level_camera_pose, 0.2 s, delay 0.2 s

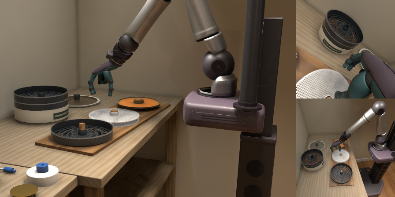R -181 359 1568, 0 100 0, -91 -1 41, 62, tips 15 8 125, 24 85 125, 6 86 126, -10 40 66, -21 39 59. Base. Camera 1344, 1 24 97, 100 -2 0
R455590642500600500409499541062t500500500i500500500m500500500r500500500l500500500 B500500500

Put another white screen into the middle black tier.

R467599640501600500409500542062m500501500
